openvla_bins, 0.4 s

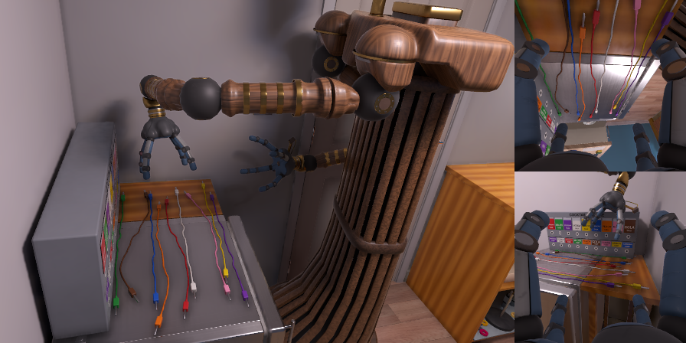R 1 -34 1511, -82 1 -57, -54 31 78, 195, tips 0 -110 179, 109 0 179, 0 109 179, -109 0 179. L -321 -14 1313, 13 97 19, 39 -22 89, 195, tips 0 110 179, 110 0 179, 0 -110 179, -110 0 179. Base. Camera 810, 10 -89 -45

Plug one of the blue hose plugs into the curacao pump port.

128 128 128 128 128 128 255 128 128 128 128 128 128 128 128 128 128 128 128 82 178 146 128 128 128 255 128 128 128 128 128 128 128 128 128 128 128 128 128 128 128
